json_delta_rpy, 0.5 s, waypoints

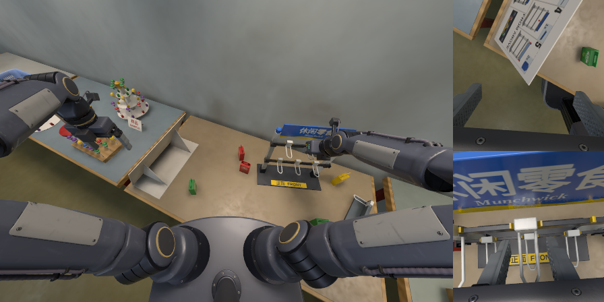R 425 -363 300, 49 -5 -87, -10 -100 0, 42. L 371 411 401, 0 0 -100, 0 -100 0, 110. Base. Head 0 54. Camera 45 0 831, 58 0 -81, 0 -100 0

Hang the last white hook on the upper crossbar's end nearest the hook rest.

{"right": {"position": {"x": -52.5, "y": -27.0, "z": 29.4}, "rotation": {"roll": 4.2, "pitch": 5.7, "yaw": -18.7}, "grip": 0.41}, "left": {"position": {"x": -0.8, "y": 0.6, "z": 0.1}}, "head": {"pan": 0.1, "tilt": 0.0}}
